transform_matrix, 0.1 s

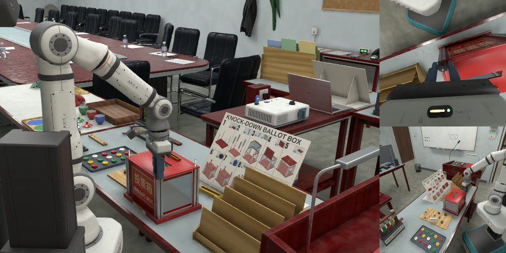R 239 -232 181, 0 0 -100, 90 43 0, 26. Base. Camera -964 -350 755, 95 1 -32, 2 -100 2
matrix: -0.432 0.902 -0.001 0.239 0.902 0.432 0.004 -0.232 0.004 0.001 -1.000 0.181; gripper: 0.026
base: 0.000 0.000 0.000

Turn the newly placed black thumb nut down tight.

matrix: -0.396 0.918 -0.001 0.239 0.918 0.396 0.004 -0.232 0.004 0.001 -1.000 0.181; gripper: 0.000
